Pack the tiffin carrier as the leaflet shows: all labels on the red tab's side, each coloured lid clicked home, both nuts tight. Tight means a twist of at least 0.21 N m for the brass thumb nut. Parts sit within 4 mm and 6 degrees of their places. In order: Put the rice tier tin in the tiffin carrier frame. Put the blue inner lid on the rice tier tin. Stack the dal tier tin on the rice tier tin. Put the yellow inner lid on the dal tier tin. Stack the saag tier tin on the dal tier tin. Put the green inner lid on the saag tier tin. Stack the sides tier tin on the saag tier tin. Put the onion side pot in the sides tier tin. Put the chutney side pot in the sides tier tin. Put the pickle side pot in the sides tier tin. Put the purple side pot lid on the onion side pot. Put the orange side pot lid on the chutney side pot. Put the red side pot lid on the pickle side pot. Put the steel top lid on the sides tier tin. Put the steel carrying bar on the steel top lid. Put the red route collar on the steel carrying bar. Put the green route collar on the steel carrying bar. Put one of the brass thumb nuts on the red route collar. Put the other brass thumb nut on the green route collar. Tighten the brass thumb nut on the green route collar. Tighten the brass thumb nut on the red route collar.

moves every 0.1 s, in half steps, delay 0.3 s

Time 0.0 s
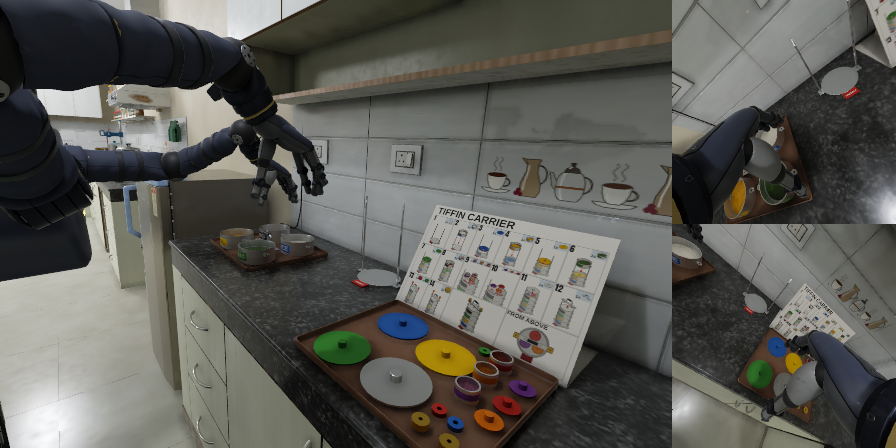C514 R477524405500600500576500565096t515488623i521606624m504606625r487607622l472604602e429487315 L458546505500600500424500435096t515512623i521394624m504394625r487393622l472396602e372525525

hold
Lt500501499i500498499
Lt500508497i500491496m500495498r500498499
Lt499515492i500484491m500490494r500492495l499495497
Lt500520487i500479485m500482487r500483489l499489492
Lt500516487i500484488m500482486r500482487l498483485
Li500490490l499487488
Lt500504495i500495494m500493494r500493494
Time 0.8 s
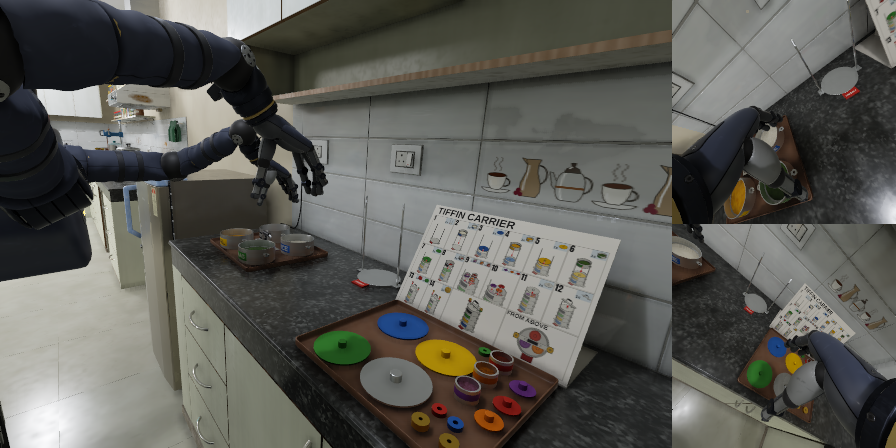C514 R477524405500600500576500565096t515488623i521606624m504606625r487607622l472604602e429487315 L458546505500600500424500435096t515520620i521388622m504389623r487390620l472394602e372525525

Lm500497498r500495496l499496495
Li500499499l499497496
R500494500 L500494500
R500482500e500482500 L500482500e500482500
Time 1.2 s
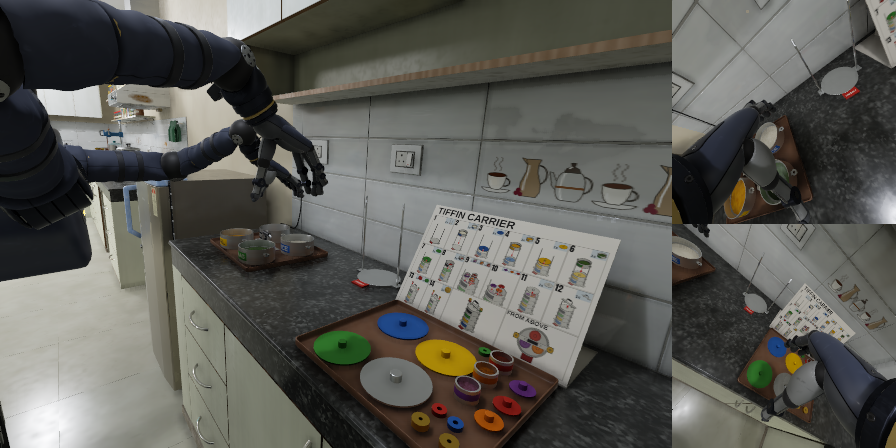C514 R477524405500600500576500565096t515488623i521606624m504606625r487607622l472604602e429487315 L458546505500600500424500435096t515536607i521371608m504371609r487372607l470378588e372525525

R500466500e500466500 L500466500e500466500
R498454501e500456500 L498454501e500456500
R498448501e498454501 L498448501e500454500
R498452501e498456501 L500452500e500456500
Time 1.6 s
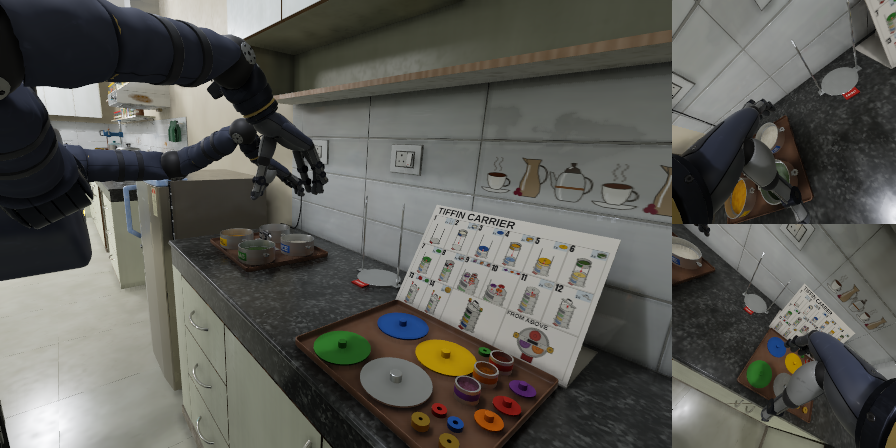C514 R477522405500600500576500565096t515488623i521606624m504606625r487607622l472604602e429485315 L458545505500600500424500435096t515536606i521370607m504369608r487369604l470377586e372524524

R500458500e500460500 L500458500e500460500
R500460500e502462499 L500462500e500460500
R500460500e500460500 L499460498e500460500
R500462500e500460500 L499462498e500460500
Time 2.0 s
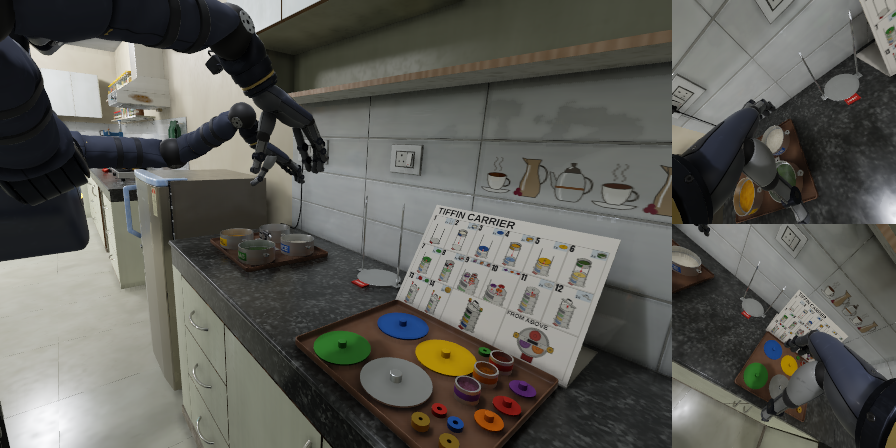C514 R477512405500600500576500565096t515488623i521606624m504606625r487607622l472604602e429476315 L458534505500600500424500435096t515536606i521370607m504369608r487369604l470377586e372514524

R498468501e501462498 L500468500e498464501
Re501476498 L500482500e498478501
R500496500
hold
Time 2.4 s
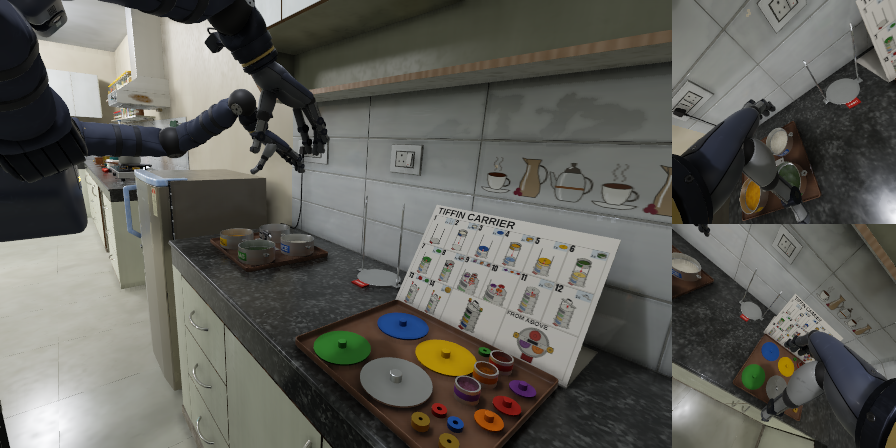C514 R477503405500600500576500565096t515488623i521606624m504606625r487607622l472604602e429467315 L458526505500600500424500435096t515536606i521370607m504369608r487369604l470377586e372505524

hold
L499498502
hold
B500500496
